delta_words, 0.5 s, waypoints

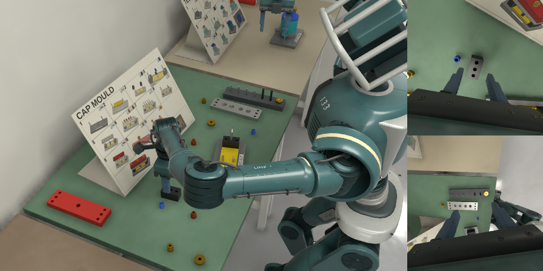R 248 745 1362, 0 100 0, 99 0 -15, 70. L -92 980 863, 0 100 0, 31 0 95, 50. Base. Camera 1046, 0 68 74, 100 -1 0

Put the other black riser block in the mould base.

L down 41 B500500500
